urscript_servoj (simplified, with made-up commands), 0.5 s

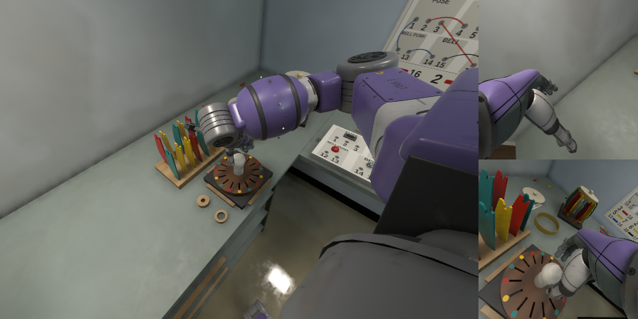R joints 92 60 -94 124 47 -106 135, 408 -299 129, 1 0 -100, 32 -95 1, 59, tips 14 10 124, 23 83 125, 6 84 125, -10 41 66. L joints 101 65 -46 119 76 -100 45, 448 271 412, 0 0 -100, -100 0 0, 96, tips 15 12 123, 21 -106 124, 4 -106 125, -13 -107 122. Torso joints 487. Base. Head -41 49. Camera 115 -51 555, 49 -42 -76, -65 -76 0
right: servoj([1.6119, 1.0504, -1.6472, 2.1575, 0.8172, -1.8549, 2.3616])
right: rq_move(99)
right: set_thumb([0.014, 0.010, 0.124])
right: set_index([0.023, 0.083, 0.125])
right: set_middle([0.006, 0.084, 0.125])
right: set_ring([-0.010, 0.041, 0.066])
left: servoj([1.7644, 1.1417, -0.7984, 2.0710, 1.3297, -1.7471, 0.7872])
left: rq_move(0)
left: set_thumb([0.015, 0.012, 0.123])
left: set_index([0.021, -0.106, 0.124])
left: set_middle([0.004, -0.106, 0.125])
left: set_ring([-0.013, -0.107, 0.122])
set_torso([0.487])
set_base([0.000, 0.000, 0.0000])
set_head([-0.7105, 0.8628])

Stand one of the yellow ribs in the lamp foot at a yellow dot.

right: servoj([1.6317, 1.0591, -1.6249, 2.1740, 0.8446, -1.8813, 2.3472])
right: rq_move(97)
right: set_thumb([0.014, 0.009, 0.124])
right: set_index([0.022, 0.086, 0.126])
right: set_middle([0.006, 0.080, 0.124])
right: set_ring([-0.010, 0.041, 0.065])
